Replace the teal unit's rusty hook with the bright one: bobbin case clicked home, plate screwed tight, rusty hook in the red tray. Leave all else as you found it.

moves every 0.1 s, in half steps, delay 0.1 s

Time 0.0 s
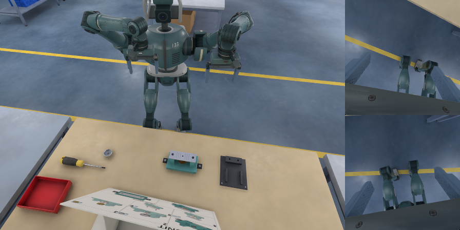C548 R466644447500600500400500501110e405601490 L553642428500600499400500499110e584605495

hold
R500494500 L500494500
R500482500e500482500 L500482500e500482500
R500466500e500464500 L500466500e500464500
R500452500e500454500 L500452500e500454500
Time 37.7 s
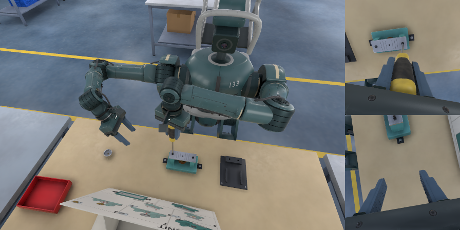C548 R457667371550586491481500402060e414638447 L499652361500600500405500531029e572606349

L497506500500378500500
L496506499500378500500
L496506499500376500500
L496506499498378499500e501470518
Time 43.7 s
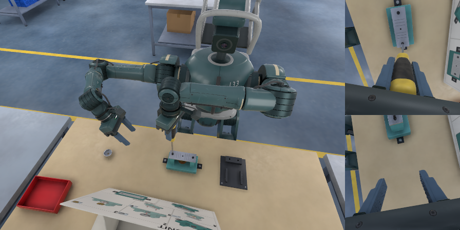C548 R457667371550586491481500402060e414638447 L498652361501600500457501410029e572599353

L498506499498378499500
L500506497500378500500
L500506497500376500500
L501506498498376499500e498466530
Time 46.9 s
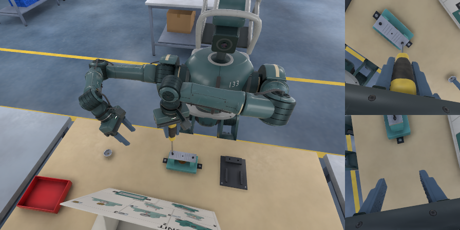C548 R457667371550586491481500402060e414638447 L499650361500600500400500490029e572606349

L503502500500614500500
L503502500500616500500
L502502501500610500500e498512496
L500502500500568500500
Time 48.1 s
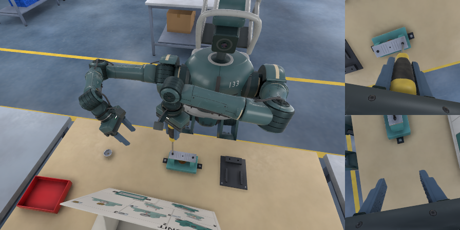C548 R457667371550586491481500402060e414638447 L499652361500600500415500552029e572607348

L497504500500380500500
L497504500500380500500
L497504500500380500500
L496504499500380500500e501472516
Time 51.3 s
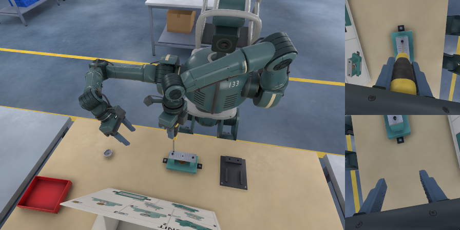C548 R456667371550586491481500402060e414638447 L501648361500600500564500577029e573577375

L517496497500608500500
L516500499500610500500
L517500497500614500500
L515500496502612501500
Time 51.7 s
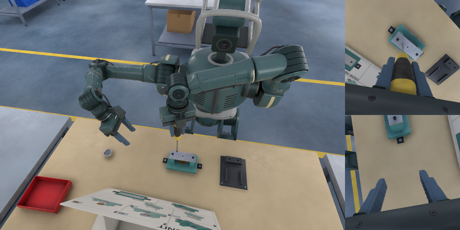C548 R456667371550586491481500402060e414638447 L504648360500600500600500507029e578581365

L515500496502612501500
L517498497499612502500
L517498497499612502500e520524470
L517500497500612500500e516524472
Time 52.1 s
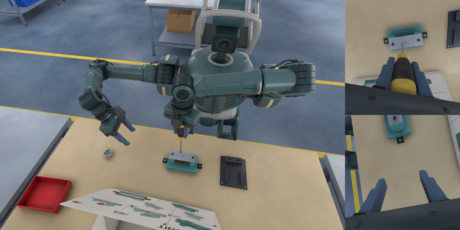C548 R457667370550586491481500402060e414638447 L508647359499600500572500431029e583587357

L515500496500612500500e514528471
L515500496502612501500e514530471
L517500497502614501500
L516500499500614500500
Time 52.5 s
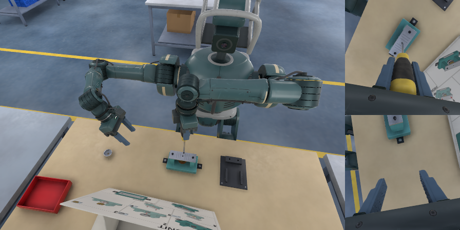C548 R457667370550586491481500402060e414638447 L511648359499600500498500400029e586593351

L514498498500612500500
L517498497500612500500
L517500497500614500500
L515500496500612500500e509526484
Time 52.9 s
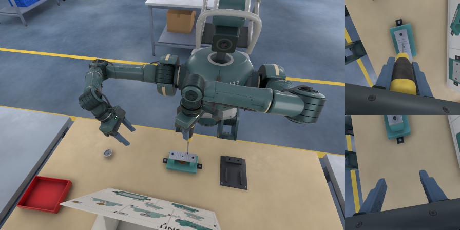C548 R457667370550586491481500402060e414638447 L515647358500600500425500434029e588601346

L514500498500612500500e509524487
L517498497500614500500e511528485
L517500497500610500500e509530484
L517502497500608500500e508526486
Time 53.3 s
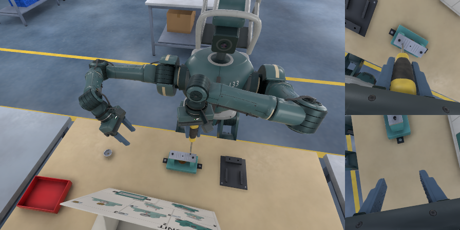C548 R457667370550586491481500402060e414638447 L518647358499600500401499511029e590606343

L514504498500600500500e512508494
L510506497500576500500e513496499
L506508499500546500500e507498500
L502506501500522500500
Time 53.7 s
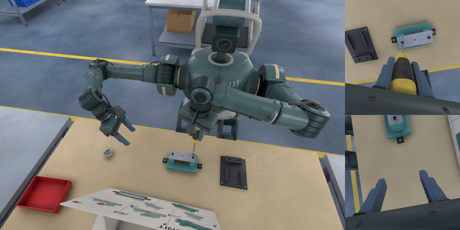C548 R457667371550586491481500402060e414638447 L520649357499600500422500562029e593608342

L500504500
hold
hold
L500504500500546500500
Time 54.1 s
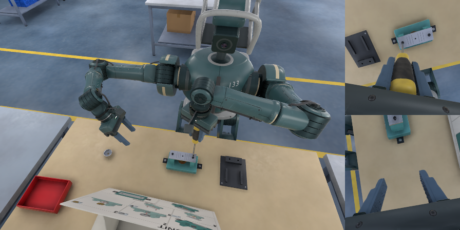C548 R457667370550586491481500402060e414638447 L520649357499600500424500565029e593608342

L501508498501592498500
L501512498501612498500
L501510498500604500500
L500506500500566500500
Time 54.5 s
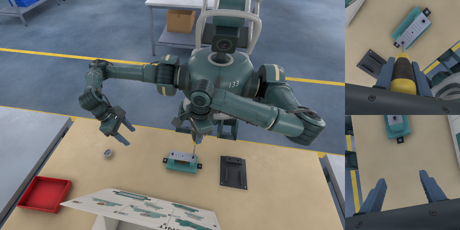C548 R456667370550586491481500402060e414638447 L521651357500600500485500599029e591615340

L500502500500526500500
hold
hold
L502506501500480500500
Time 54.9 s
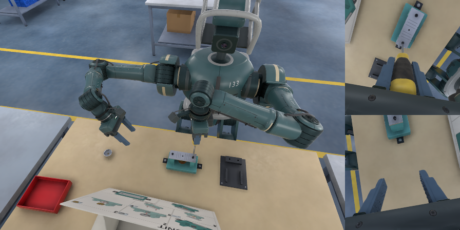C548 R457667370550586491481500402060e414638447 L521652357500600500497500600029e591616339

L500514503499456502500e507494500
L500512503500424500500e509482504
L499510502501396498500
L497510500501382498500
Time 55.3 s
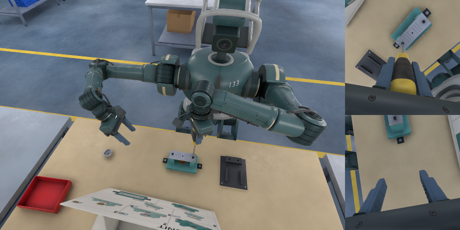C548 R457667371550586491481500402060e414639447 L521652357499600500448500585029e592612340

L497510500501382498500
L499510502500380500500
L497510500500380500500e507472510
L497508500500382500500e506468512
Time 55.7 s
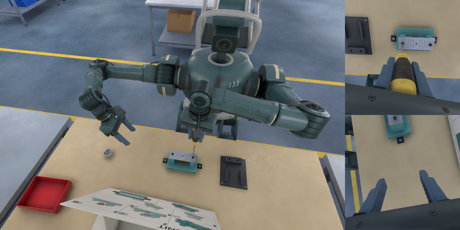C548 R457667371550586491481500402060e414639447 L520652358500600500401500515029e593606342

L497508500501382498500e503470512
L498508499500380500500e505472514
L498508499500380500500e504470515
L498508499500380500500e503470517
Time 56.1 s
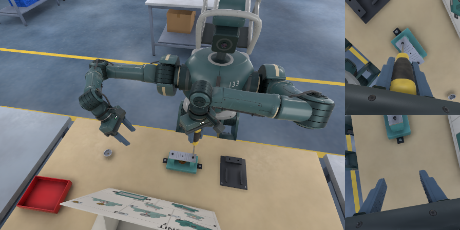C548 R457667371550586491481500402060e414638447 L520652357500600500424500435029e594600345

L497508498501382498500e501468518
L498508499501380498500e502466521
L498508499500380500500
L500508500500380500500
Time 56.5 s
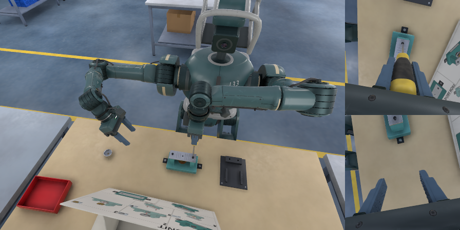C548 R457667371550586491481500402060e414638447 L520652357500600500501500400029e594592350

L498508499500382500500
L498508499500382500500e496464529
L500508500500380500500e494462535
L501508498500382500500e494462535
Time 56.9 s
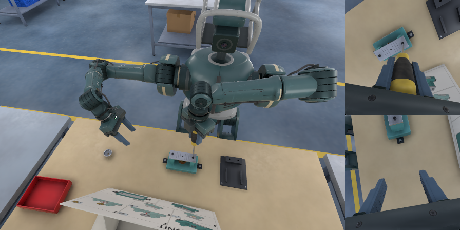C548 R457667371550586491481500402060e414638447 L520652357500600500577500436029e594585356

L501508498500382500500e493464537
L500508500500380500500e488464541
L502508501500382497500e485466544
L502508501501382498500e483466547
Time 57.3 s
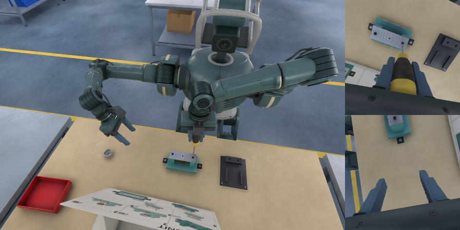C548 R457667371550586491481500402060e414638447 L520652357500600500599500517029e592577365

L502508501500388500500e484470545
L502508501500428500500
hold
hold
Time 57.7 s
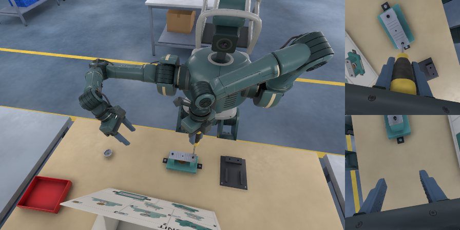C548 R457667371550586491481500402060e414638447 L520652357499600500577500564029e590573371

L500508500500498500500
hold
hold
L500500500501548498500
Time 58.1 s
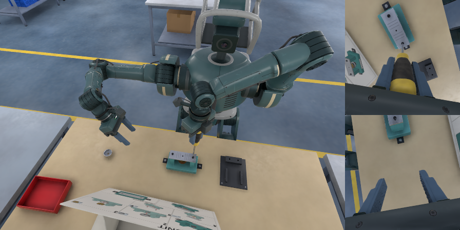C548 R457667371550586491481500402060e414638447 L521652357499600500576501565029e590573371

L498492499500596500500
L498492499502616501500
L500496500502614501500
L497498500500614500500e507532463
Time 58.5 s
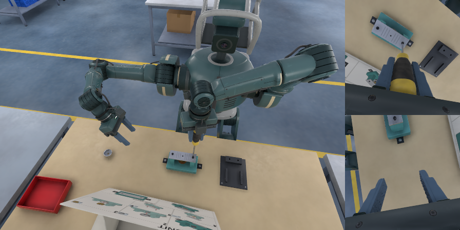C548 R457667370550586491481500402060e414638447 L520651357500600500600500505029e593577364

L497498500500616500500
L499500502500614500500
L499500502500614503500
L499500502502614501500e504534471
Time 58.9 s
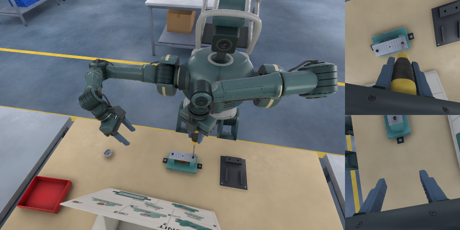C548 R457667370550586491481500402060e414638447 L520651357500600500562500421029e594587354

L499500502500614500500
L499500502500616500500
L499500502502614501500
L502500501502614501500e501532478
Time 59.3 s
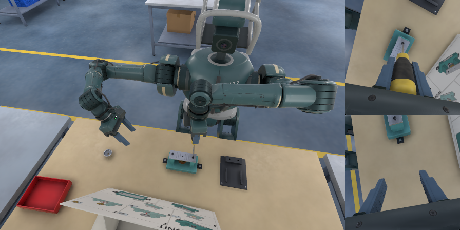C548 R457667370550586491481500402060e414639447 L520651357500600501481501402029e594595348

L502500501499614502500
L500500503499616502500
L500502503500614500500
L502502501500616500500e496528485
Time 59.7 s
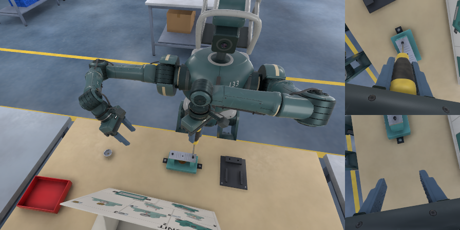C548 R457667370550586491481500402060e414638447 L520651358499600500414500448029e594602344

L503500500500616500500
L503500500500616500500
L502500501500614500500
L502500501500614500500
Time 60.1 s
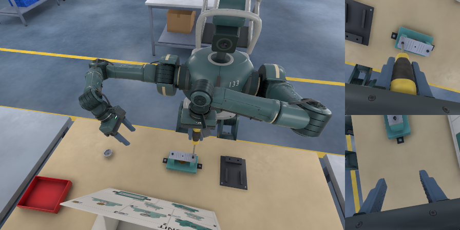C548 R457667370550586491481500402060e414638447 L520651358500600500405500530029e593608341

L503502500500616500500e496524492
L501504498500616500500e501506498
L501502498500608500500e502498501
L501500498500568500500
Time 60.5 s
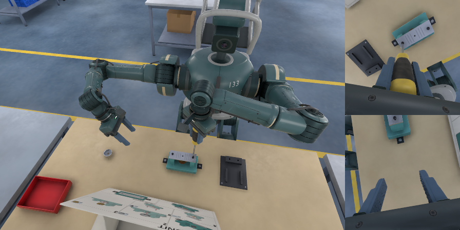C548 R457667371550586491481500402060e414638447 L521652357500600500458500591029e592611341

hold
L500500500500504500500
hold
L500500500500498500500
L497504500500482500500
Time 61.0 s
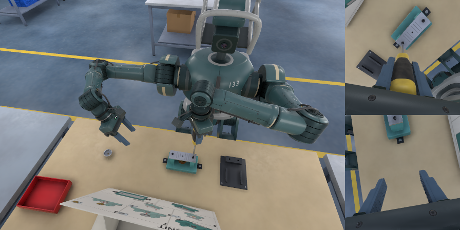C548 R457667370550586491481500402060e414638447 L521652357500600500468500595029e592611340

L497508500500458500500
L499508502501424498500
L499506502500396500500e506472509
L499506502500380500500
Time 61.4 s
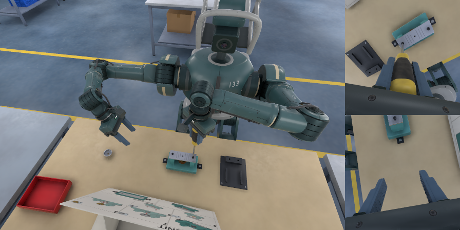C548 R457667371550586491481500402060e414638447 L520652357500600500426500567029e593608342

L496506502500378500500
L497506500501376498500e504468515
L497506500500376500500
L497506500500378500500
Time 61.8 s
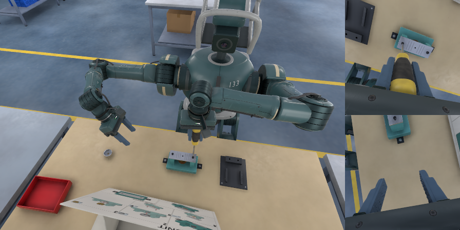C548 R457667371550586491481500402060e414638447 L520652357500600500401500485029e593601345

L497506500500376500500
L497506500500378500500e502464521
L497506500500378500500
L498506499500380500500
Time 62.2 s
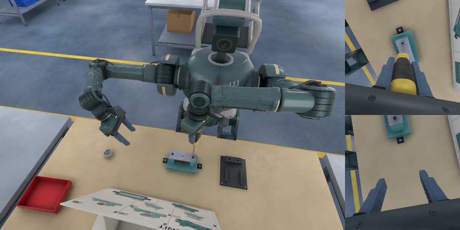C548 R457667371550586491481500402060e414638447 L520652357500600500442500419029e594595348

L498506499500380500500e500464527
L498506499500376500500
L500506500500376500500
L500506500500376500500e496462536
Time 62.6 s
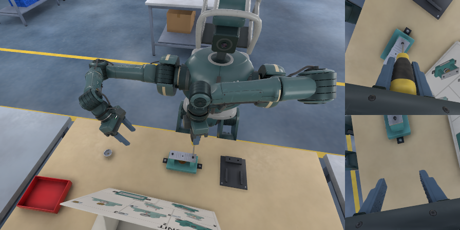C548 R457667371550586491481500402060e414638447 L520652357500600500537500407029e593586355

L500506500500378500500
L500506500500378500500
L502506501500378500500
L502506501500378500500e486462549
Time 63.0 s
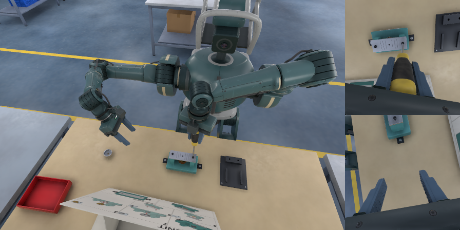C548 R457667371550586491481500402060e414638447 L520652357500600500596500471029e592578364

L502506501500378500500
L502506501501376498500
L500506503501392498500
L500500503500474500500
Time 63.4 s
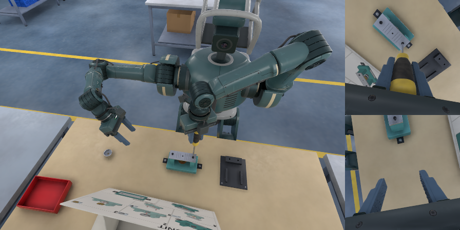C548 R457667371550586491481500402060e414638447 L520652357500600500585500553029e588571374

L499494502500562500500
L498492499502606501500
L498494499503614500500e517528453
L497498500502614501500
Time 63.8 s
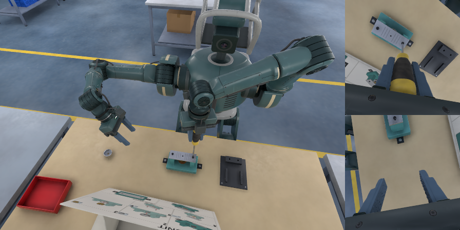C548 R457667370550586491481500402060e414638447 L520651357500600500600500494029e591576367

L497500500502616501500
L500500500502614501500
L499500502499614502500e508532466
L499500502499614502500
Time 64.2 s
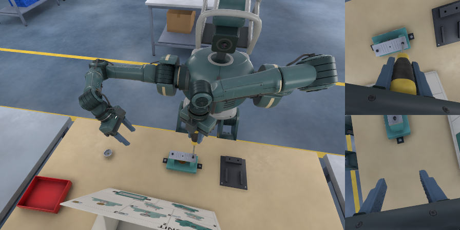C548 R457667370550586491481500402060e414638447 L520651357500600500562500422029e593583358

L499500502500616500500
L499500502502616501500e502534470
L499500502502616501500
L500500503500616500500
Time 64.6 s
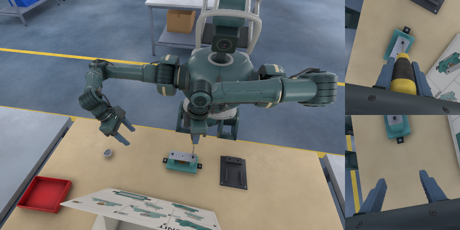C548 R457667370550586491481500402060e414638447 L519651357500600500482500402029e594590351

L502500501500616500500
L502500501500616500500e500532480
L502500501500616500500
L502500501500614500500
